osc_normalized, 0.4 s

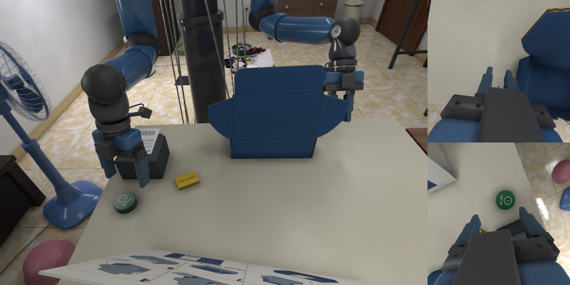R 468 -323 895, 17 -10 -98, -58 -82 -1, 88. L 437 263 897, 49 -16 -86, -30 -95 1, 28. Base. Camera 908 -182 1323, -74 13 -65, 24 97 -8

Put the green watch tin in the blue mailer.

[-0.003, -0.166, -0.080, 0.008, 0.039, -0.080, -0.87, 0.004, 0.009, -0.005, -0.008, 0.004, -0.022, 0.40, 0.000, 0.000, 0.000]
